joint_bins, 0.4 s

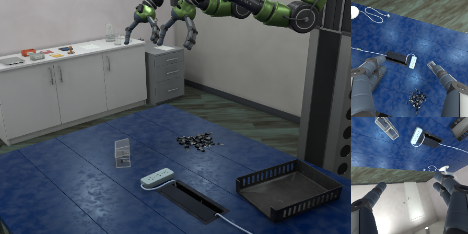R joints 5 21 89 1 -62 -121, 726 -196 488, 40 54 -74, -69 71 14, 100, tips 0 -59 146, 12 58 147, -12 58 147. L joints -20 23 95 7 -70 125, 694 49 520, 46 28 -84, 46 -89 -4, 99, tips 0 59 146, 12 -58 147, -12 -58 147. Torso joints 845. Camera 1260 1281 817, -38 -84 -39, -91 42 -2

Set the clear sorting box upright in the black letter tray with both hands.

121 181 65 120 129 43 203 128 128 128 128 128 128 128 128 128 131 181 62 136 128 212 203 128 128 128 128 128 128 128 128 128 128
